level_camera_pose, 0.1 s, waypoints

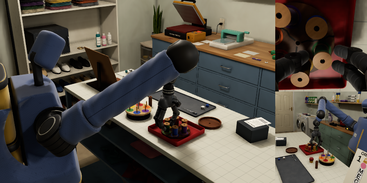R 141 842 1564, -2 100 -3, -81 -3 -59, 42, tips 0 -33 177, 15 32 178, -15 31 178. Camera 899, -1 38 92, 100 2 0
R535710641498600497419497441042t500500500i500500500m500500500

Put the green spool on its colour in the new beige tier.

R535710641498600498419497441020t500512500i500488500m500488500
